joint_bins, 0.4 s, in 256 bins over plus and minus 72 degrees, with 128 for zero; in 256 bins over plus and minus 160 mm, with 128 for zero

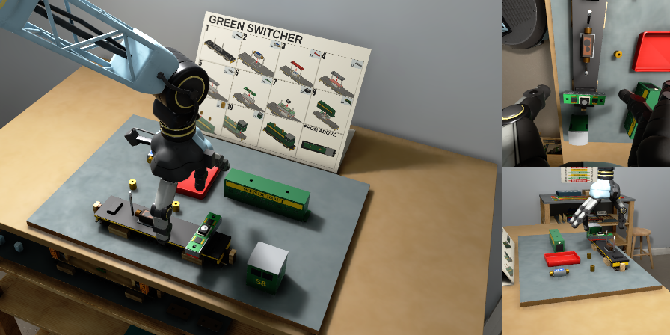R joints 54 32 2 100 -2 47 -28, 467 -539 128, 0 -1 -100, 92 -40 1, 123, tips 0 -76 176, 30 124 157, 0 70 178, -30 123 158. Torso joints 506. Camera -246 -617 857, 75 -5 -66, -3 -100 5

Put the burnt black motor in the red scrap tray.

121 125 131 136 126 123 139 200 128 131 128 128 128 128 128 128 128 128 128 128 128
